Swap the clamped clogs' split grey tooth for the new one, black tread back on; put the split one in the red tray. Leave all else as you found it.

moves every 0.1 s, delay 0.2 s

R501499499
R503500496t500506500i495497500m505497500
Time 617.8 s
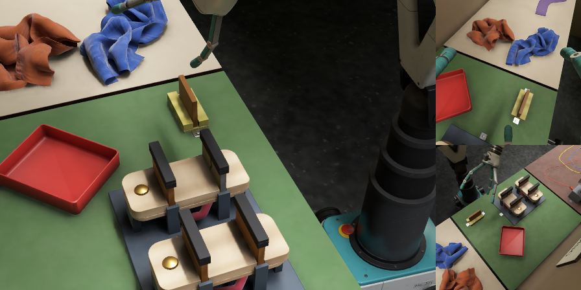C544 R479657496450565557586534537175t500404700i583548700m417548700e527573535

R506502490499500499500t500512500i490494500m510494500
R512507480496499496500t500512500i490494500m510494500
R517513469491499490500t500511500i491495500m509495500
R521518459485498485500t500511500i490495500m510495500
R524522453480498480500t500511500i490495500m510495500
R525526450478497478500t500511500i491495500m509495500
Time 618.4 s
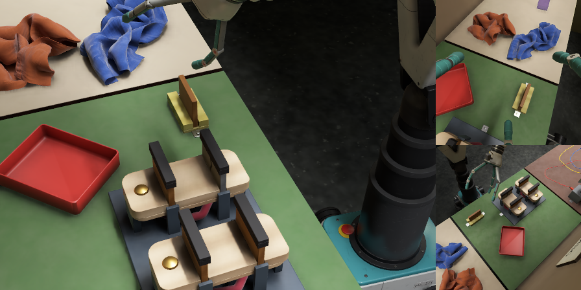C544 R482659491452569554587532537152t500418700i572541700m428541700e526574533

R526528449476497477500t500511500i491494500m509494500
R525531449476496477500t500511500i491494500m509494500
R525533450475496477500t500511500i490494500m509494500
R523535454476496478500t500511500i490494500m510495500e469539513
R521537458478497479500t500506500m507496500
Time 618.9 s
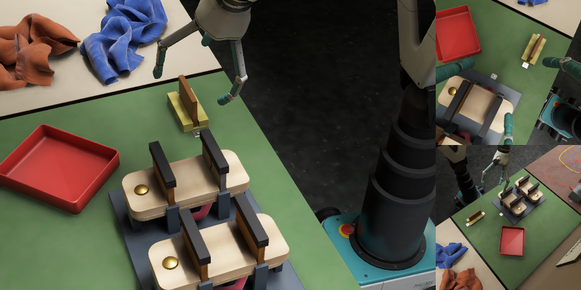C544 R493671470474592530593516533116t500436700i556532700m444532700e516584536

R517534467482498484500t500521498i473485497m527485497
R512529478488499490500t500501500i498499500m502499500
R508520487
hold
Ri505503500
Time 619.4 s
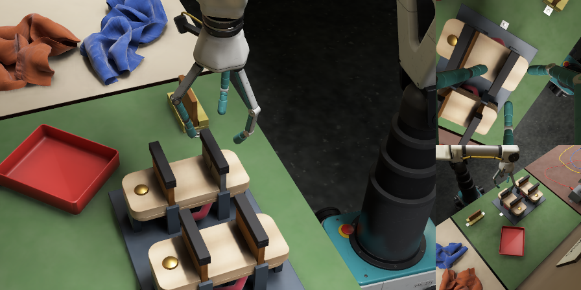C544 R501686453498600503594501535067t500457699i533519699m466520699e506598539

hold
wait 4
R502498499
hold
hold
R502499499
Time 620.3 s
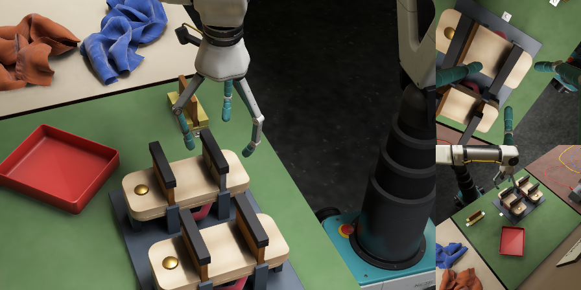C544 R502689451500600500594500535093t500447700i546526700m454527700e504600539

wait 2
R499506501500499500500t500503500i497498500m503498500
R497513502t500509500i492496500m507496500
R496517503t500512500i490494500m510494500
R496517502t500512500i490494500m510494500
R498515501t500512500i490494500m510494500
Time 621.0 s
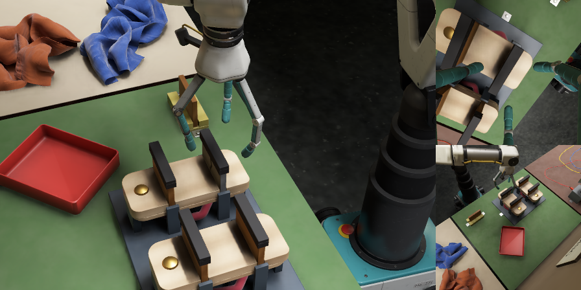C544 R502690452500600500594500535086t500451700i543525700m457525700e504601539

R499512500500500500500t500512500i489494500m511494500
R500508500t500513500i489494500m511494500
Rt500513500i489494500m511494500
Rt500513500i489494500m511493500
Rt500511500i489494500m511493500
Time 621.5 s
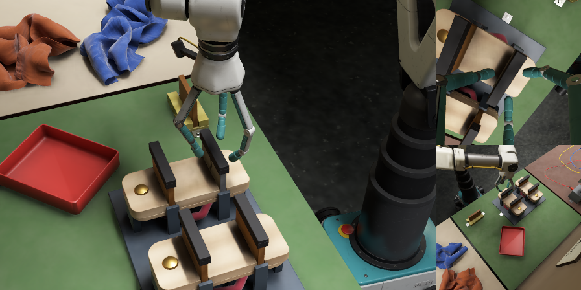C544 R501696452500600500593500536047t500471700i526515700m473516700e503604540

Rt500506500i495497500m505497500
Rt500500499i495497499m501500499
R504499500t500518493i481488492m520488491
R507499501t500532486i465478481m537478481
R508498501t500545478i455471470m547471470
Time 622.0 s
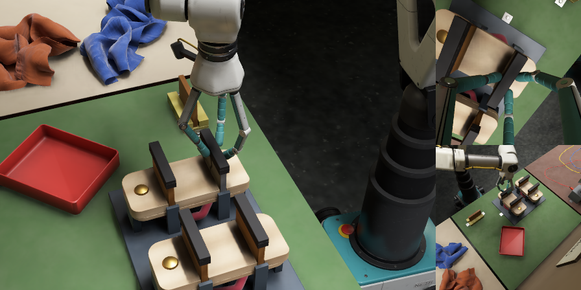C544 R500696452500600500593500536024t500482700i515510700m484510700e502604540

R508495501t500546477i463471474m537471475
R507493501t500542480i462473474m531471478
R507490501t500541480i464474475m529472479
R507488501t500540482i465475477m527472481
R507487501t500540482i467476478m526473482
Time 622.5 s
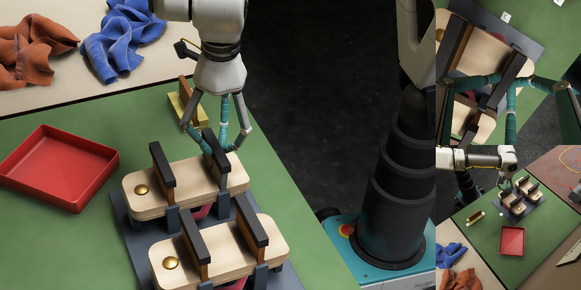C544 R501696453500600500594500535009t500483699i504507696m497507696e503604540

R507486501m534477478
R507486501i468477478m534478478
R506485501m534477478
R502486499i467475477m534475477
R500490499t500540482i466474476m535474476
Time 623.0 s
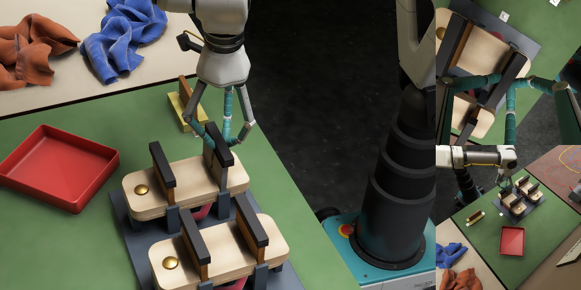C544 R503692453500600500593500536009t500483699i503507696m496507696e503602541

Rt500541481i465474475m536474475
hold
hold
Rt500542481i464474475m537473475
Rt500542480i464473474m537473474
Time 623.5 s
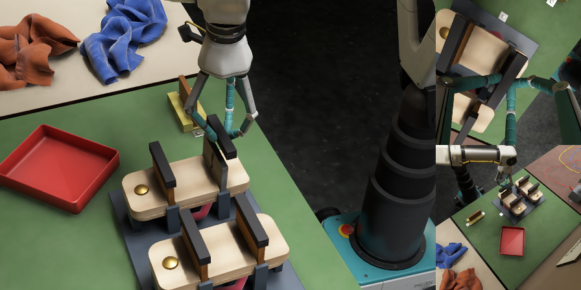C544 R503689454500600500593500536009t500483698i503508696m496507696e504600541

R499497502
R495494506
R487492514m538473474
R478491525t500543480i463472473m539472473
R468496535i462472473e494502534
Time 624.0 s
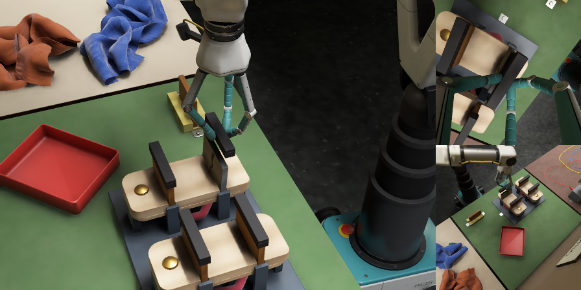C544 R502688455500600500593500536009t500484698i503508696m496508696e504600542

R461503544e492507541
R458511547i463473473e492510542
R457519548t500542480m538473473
R457526547501500500500i464473474m537473474
R459531546
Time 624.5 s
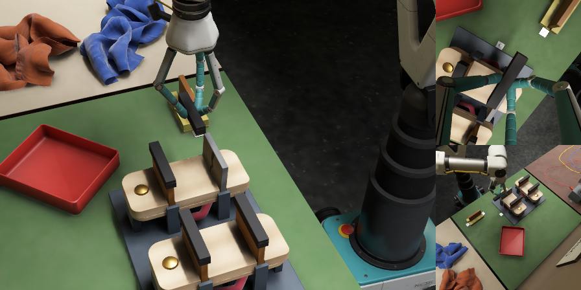C544 R489689470500600500593500536009t500484698i503508696m496508696e502601555

R460534544501500500500i463473473m538473473
R461537543t500543480i463472473m539472473
R463540542
R464543540i462472473
R466545538i463472473m538472473e494527521
